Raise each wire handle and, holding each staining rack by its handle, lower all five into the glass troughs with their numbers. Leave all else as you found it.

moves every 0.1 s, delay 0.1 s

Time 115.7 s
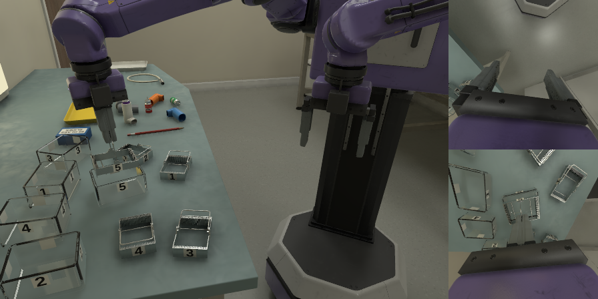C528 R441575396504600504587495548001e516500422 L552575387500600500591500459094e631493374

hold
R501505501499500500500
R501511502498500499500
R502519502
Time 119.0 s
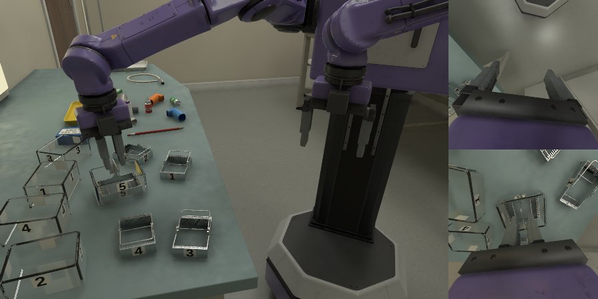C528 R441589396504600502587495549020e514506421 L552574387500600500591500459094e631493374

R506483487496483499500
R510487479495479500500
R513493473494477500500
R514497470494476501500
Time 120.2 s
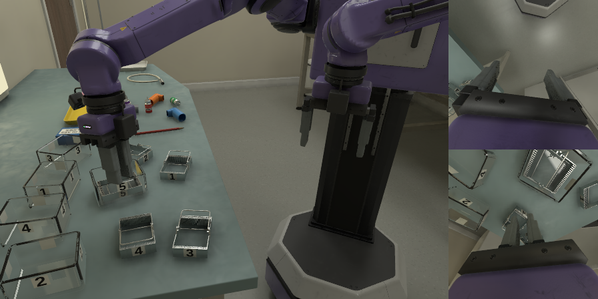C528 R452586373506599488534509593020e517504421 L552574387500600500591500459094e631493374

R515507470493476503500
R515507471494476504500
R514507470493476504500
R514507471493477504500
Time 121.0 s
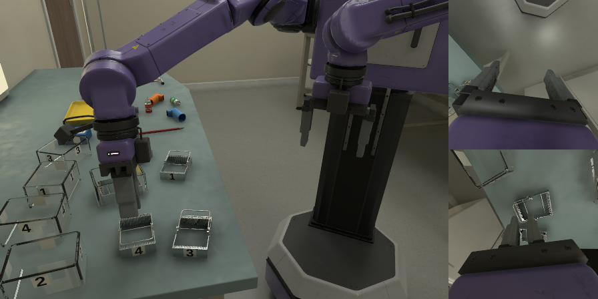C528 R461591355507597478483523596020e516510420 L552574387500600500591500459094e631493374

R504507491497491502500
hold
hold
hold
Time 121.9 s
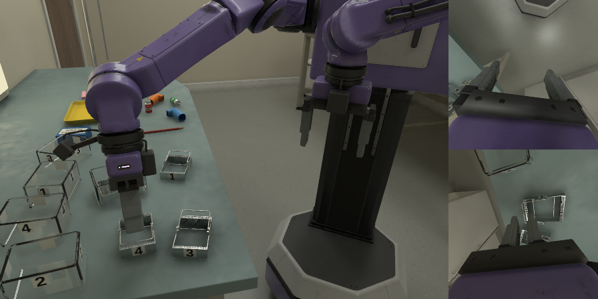C528 R463594351508597475472526593020e516513420 L552574387500600500591500459094e631493374

R502521495
R502519495
R501514497
R500508498
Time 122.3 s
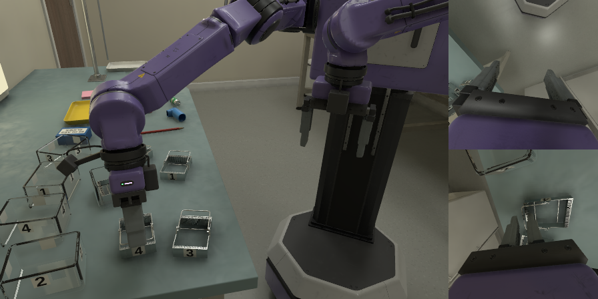C528 R464600350508597476472526593020e514518420 L552575387500600500591500459094e631493374

hold
hold
hold
hold
R500500500500500500480
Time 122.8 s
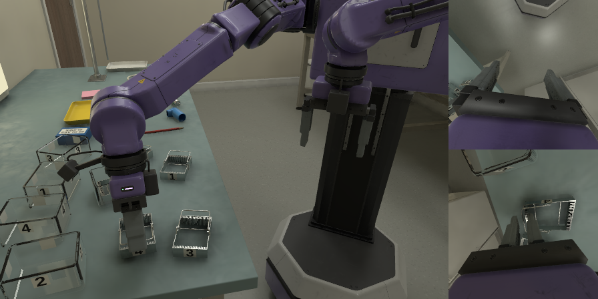C528 R464601349508597475472526593020e514519420 L552574387500600500591500459094e631493374

hold
hold
hold
R500497501
R500493502
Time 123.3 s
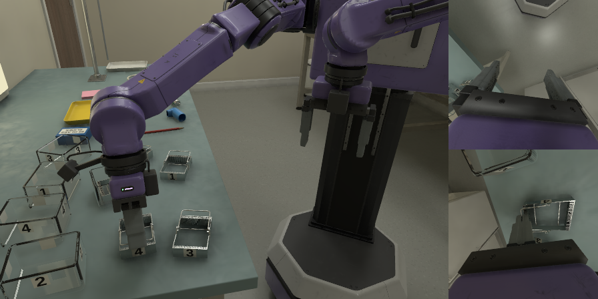C528 R463602349508597475472526593001e514519420 L552574387500600500591500459094e631493374

R499487504e502484501
R498482508
R497480510497500499500
R497482511493500498500
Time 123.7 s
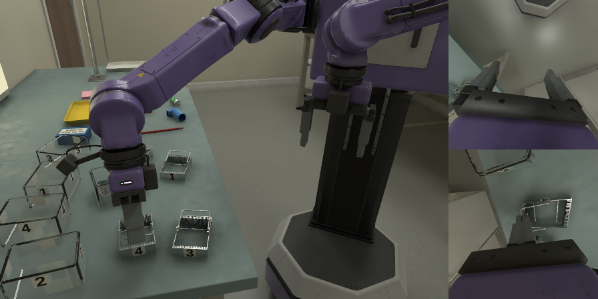C528 R463598351508597475472526593001e515513420 L552575387500600500591500459094e631493374

R497486510488500496500
R498490509483500495500
R498493508480500494500
R499495507478500494500
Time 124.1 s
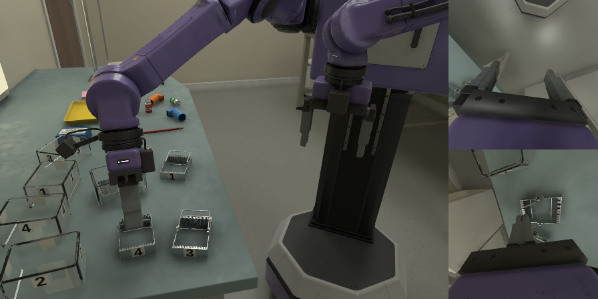C528 R462593354512592462474539588001e513503423 L552574387500600500591500459094e631493374

R499495507478500493500
R499495507478500493500
R498494507478500493500
R498493508478500493500
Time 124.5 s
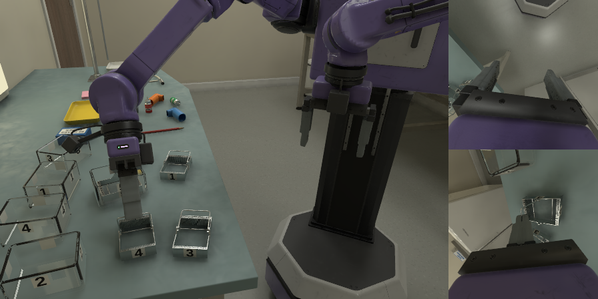C528 R462592356518579442477561576001e504498430 L552574387500600500591500459094e631493374

R498489507479500494500
R499486506483500495500
R499485504488500497500
hold
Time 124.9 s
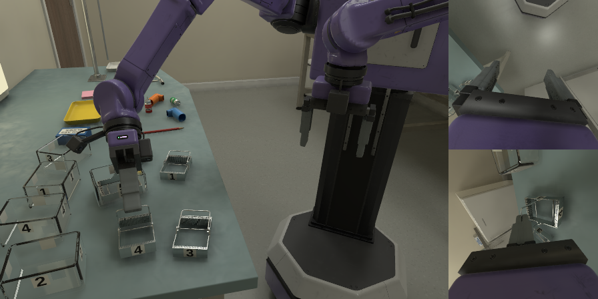C528 R461589358522564426482577561001e496496438 L552574387500600500591500459094e631493374

R500495501497500499500
hold
hold
hold
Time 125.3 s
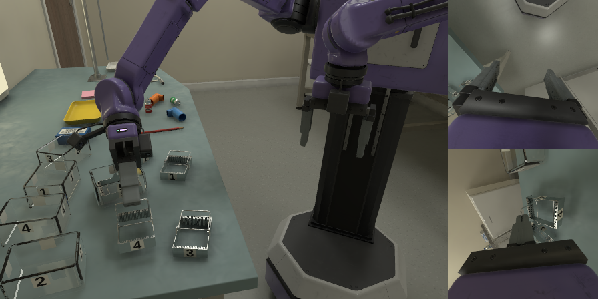C528 R461587358523560424483580558001e495496440 L552575387500600500591500459094e631493374

R499495500500504500500e499493505
R497489500500509500500
R492482501500515500500
R487478502501520500500
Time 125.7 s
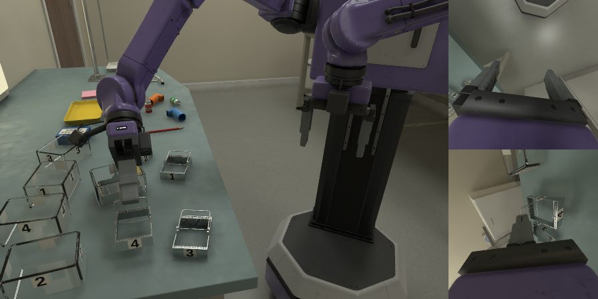C528 R460584358517560422487580559001e495492441 L552575387500600500591500459094e631493374

R482476503501524500500
R479477503502526500500
R477479504501526500500
R475480504501526500500
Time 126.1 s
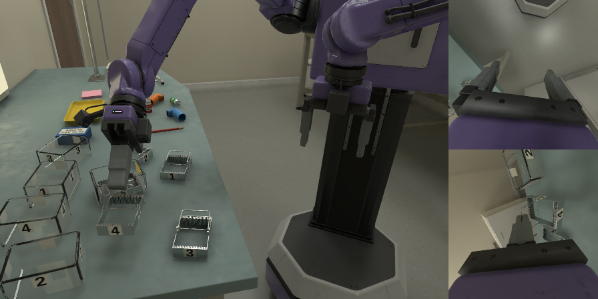C528 R454577359496561421503579561001e499484443 L552575387500600500591500459094e631493374

R473482504501526500500
R472483504502527500500
R471486504502527500500
R471487504501527500500
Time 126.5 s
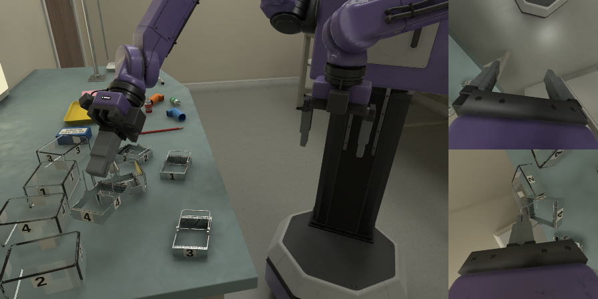C528 R445572360474562426521578559001e504480442 L552574387500600500591500459094e631493374

R470489504501526500500
R469491504501526500500
R468494504501527499500
R468496504501527499500
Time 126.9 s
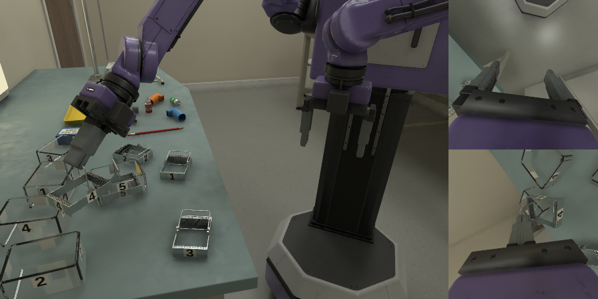C528 R436569362457563436535577553001e508479439 L552574387500600500591500459094e631493374

R468498504501527500500
R468499505501526500500
R469502504501526500500
R469504505501526500500
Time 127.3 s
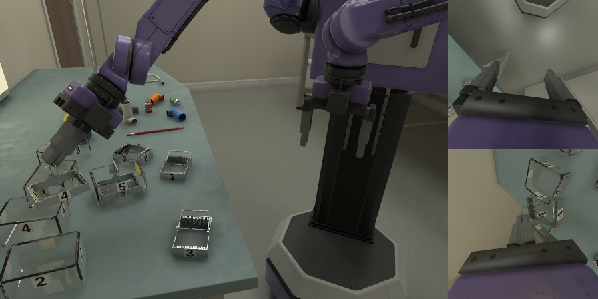C528 R425569363439565454551576539001e511485433 L552574387500600500591500459094e631493374

R469507504500527499500
R470509504500526499500
R474510503500524499500
R478510503500520500500
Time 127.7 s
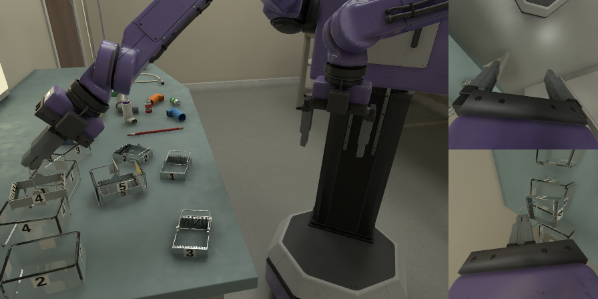C528 R415571365430566473561575524001e509494429 L552574387500600500591500459094e631493374

R484509502500516500500
R489507502500512500500
R494504502
R497502501
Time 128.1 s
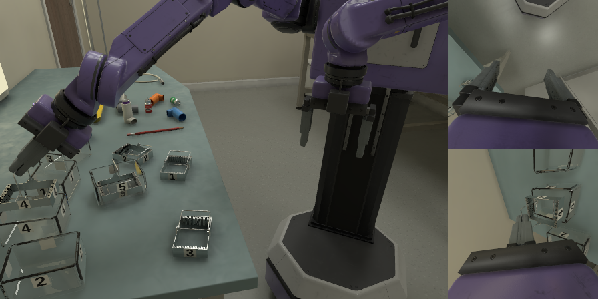C528 R411574365427566484565575514001e506502427 L552574387500600500591500459094e631493374

hold
hold
hold
R499504499
R499510499
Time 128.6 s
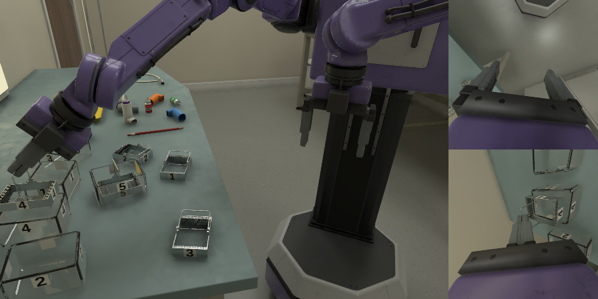C528 R411574365426566485565575513001e506503427 L552574387500600500591500459094e631493374

R499518499
R499525499500501500500
R499529500
R500530500
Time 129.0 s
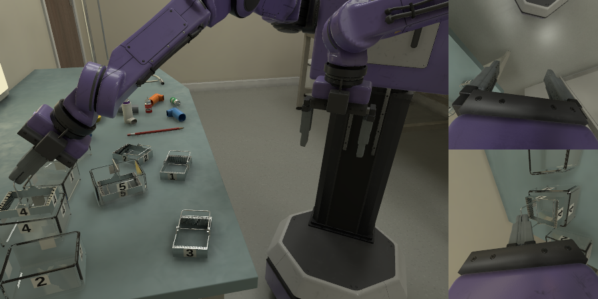C528 R410580365426566485565575513001e505509426 L552574387500600500591500459094e631493374

R500527500
R501522500
R501515500
R500510500
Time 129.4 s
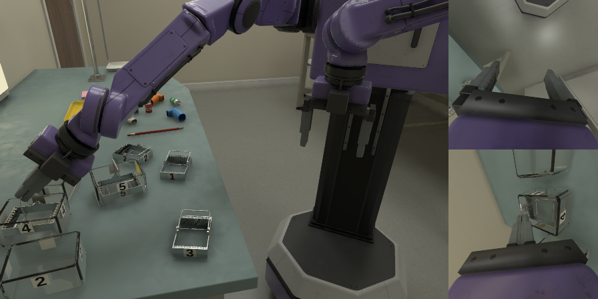C528 R410588365426566485565575513001e505515425 L552575387500600500591500459094e631493374

R500506500
hold
hold
hold
